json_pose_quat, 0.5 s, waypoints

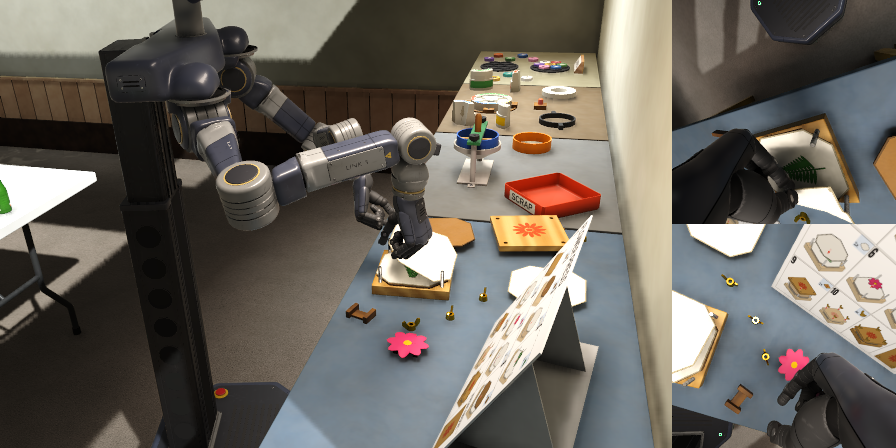R 452 -349 1049, -58 35 -74, 64 -37 -67, 9, tips 15 30 125, 15 64 126, 7 43 74, -10 40 66, -22 39 59. L 474 -89 972, 83 -18 -53, 56 33 76, 0, tips 15 -38 125, 17 -50 125, 6 -45 64, -10 -42 57, -21 -41 52. Base. Camera 399 -1498 1658, -4 90 -44, 100 2 -5
{"right": {"position": [0.452, -0.349, 1.049], "rotation": [0.314, -0.810, -0.463, 0.176], "gripper": 0.009, "thumb": [0.015, 0.030, 0.125], "index": [0.015, 0.064, 0.126], "middle": [0.007, 0.043, 0.074], "ring": [-0.010, 0.040, 0.066], "little": [-0.022, 0.039, 0.059]}, "left": {"position": [0.474, -0.089, 0.972], "rotation": [0.436, 0.537, 0.690, 0.212], "gripper": 0.000, "thumb": [0.015, -0.038, 0.125], "index": [0.017, -0.050, 0.125], "middle": [0.006, -0.045, 0.064], "ring": [-0.010, -0.042, 0.057], "little": [-0.021, -0.041, 0.052]}, "base": [0.000, 0.000, 0.000]}

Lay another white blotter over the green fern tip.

{"right": {"position": [0.453, -0.349, 1.049], "rotation": [0.313, -0.810, -0.463, 0.176]}, "left": {"position": [0.475, -0.084, 0.978], "gripper": 0.013, "thumb": [0.016, -0.024, 0.124], "index": [0.015, -0.069, 0.124], "middle": [0.006, -0.044, 0.069], "ring": [-0.010, -0.042, 0.059], "little": [-0.021, -0.041, 0.055]}}
